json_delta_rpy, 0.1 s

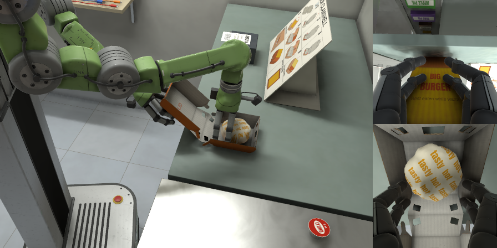R 543 -70 887, 0 0 -100, -31 -95 0, 97, tips 19 -56 147, 18 56 147, -18 56 147, -18 -56 147. L 395 -23 907, 80 -26 -54, 31 95 0, 32, tips 18 24 146, 18 -24 146, -18 -23 146, -18 23 146. Base. Camera 342 -836 1616, 8 73 -68, 100 -8 3

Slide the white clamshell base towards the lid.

{"right": {"position": {"x": 0.1, "y": -0.4, "z": 1.2}, "grip": 0.79, "thumb": {"thumb_x": -1.0, "thumb_y": -1.0, "thumb_z": -0.9}}, "left": {"grip": 0.26}}
